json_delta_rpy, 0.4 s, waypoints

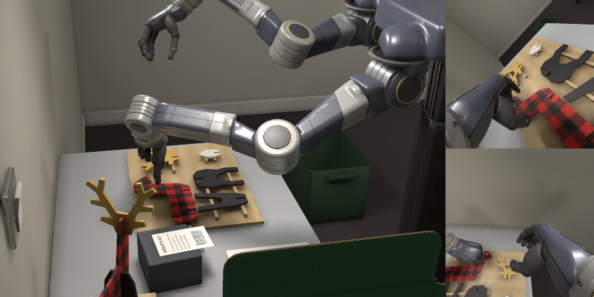R 634 -36 1155, -3 47 -88, 100 -6 -7, 42, tips 15 19 124, 21 75 125, 4 75 125, -12 76 122, -27 78 109. L 613 155 916, 0 0 -100, -5 100 0, 39, tips 15 -10 124, 15 -84 126, 6 -43 74, -10 -40 66, -21 -39 60. Base. Camera 385 1457 1662, 5 -89 -46, -100 -6 1

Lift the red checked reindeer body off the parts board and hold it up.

{"right": {"position": {"x": -0.8, "y": -0.4, "z": 0.6}, "thumb": {"thumb_x": 0.2, "thumb_y": -0.1, "thumb_z": 0.0}, "index": {"index_x": 0.0, "index_y": 0.2, "index_z": 0.4}, "middle": {"middle_x": 0.0, "middle_y": 0.6, "middle_z": -0.1}, "ring": {"ring_x": 0.0, "ring_y": 0.3, "ring_z": 0.0}, "little": {"little_x": 0.1, "little_y": -0.2, "little_z": 0.0}}, "left": {"position": {"x": 0.2, "y": -0.3, "z": -2.6}, "grip": 0.42, "thumb": {"thumb_x": 0.1, "thumb_y": 0.0, "thumb_z": 0.0}, "index": {"index_x": -0.1, "index_y": -0.3, "index_z": 0.0}, "middle": {"middle_x": 0.0, "middle_y": 0.0, "middle_z": -0.6}, "ring": {"ring_x": -0.1, "ring_y": -0.3, "ring_z": 0.1}, "little": {"little_x": -0.3, "little_y": 0.8, "little_z": 1.2}}, "base": {"forward": -0.2, "left": -0.5, "turn_left": 0.0}}
